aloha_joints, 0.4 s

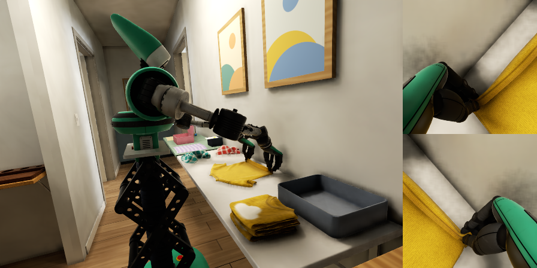R joints 63 32 -81 76 47 -51 38, 578 -117 33, -10 -4 -99, 96 25 -10, 0, tips 13 40 124, 22 50 126, 3 52 125, -12 47 122, -28 49 109. L joints 54 29 -68 75 41 -56 33, 577 105 33, -10 2 -100, -96 26 10, 0, tips 15 -37 125, 22 -50 126, 2 -47 124, -12 -47 122, -28 -49 109. Torso joints 330. Base. Camera -28 -964 408, 28 95 -16, 95 -29 -9
[0.942, 0.505, -1.180, 1.315, 0.717, -0.971, 0.573, 0.00, 0.015, -0.037, 0.125, 0.022, -0.050, 0.126, 0.002, -0.047, 0.124, -0.012, -0.047, 0.122, -0.028, -0.049, 0.109, 1.093, 0.560, -1.413, 1.318, 0.825, -0.890, 0.669, 0.00, 0.013, 0.040, 0.124, 0.022, 0.050, 0.126, 0.003, 0.052, 0.125, -0.012, 0.047, 0.122, -0.028, 0.049, 0.109, 0.330, 0.000, 0.000, 0.000]

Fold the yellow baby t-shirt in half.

[0.939, 0.479, -1.181, 1.259, 0.696, -0.922, 0.562, 0.00, 0.020, -0.076, 0.103, 0.019, -0.027, 0.113, 0.006, -0.037, 0.119, -0.012, -0.048, 0.122, -0.028, -0.049, 0.109, 1.084, 0.532, -1.413, 1.260, 0.807, -0.847, 0.657, 0.00, 0.021, 0.078, 0.102, 0.018, 0.028, 0.114, 0.005, 0.040, 0.119, -0.012, 0.047, 0.122, -0.027, 0.049, 0.109, 0.330, 0.000, 0.000, 0.000]
